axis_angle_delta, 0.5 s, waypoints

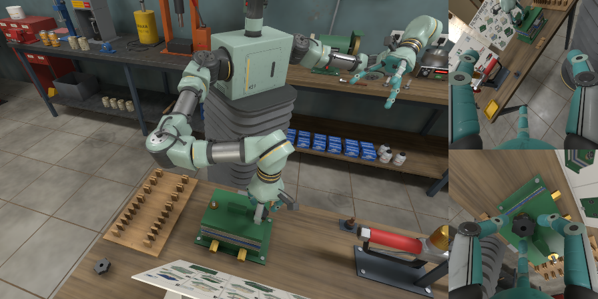R 503 -268 166, 0 0 -100, -38 -92 0, 53, tips 0 -35 147, 30 17 146, -30 17 146. L 435 219 403, 14 -78 -61, -98 -18 0, 142, tips 0 82 147, 71 -41 147, -71 -41 147. Base. Camera 791 -562 747, -65 37 -66, 50 87 0

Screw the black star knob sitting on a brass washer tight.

right position: 0.0 0.0 -0.9; rotation: 0.00 0.14 0.99 0.9; gripper: 3.1; thumb: 0.0 1.3 0.0; index: -1.0 -0.5 0.0; middle: 1.0 -0.5 0.0
left position: 0.0 0.0 0.0; rotation: -0.99 -0.16 -0.02 0.1
base: 0.0 0.0 0.0
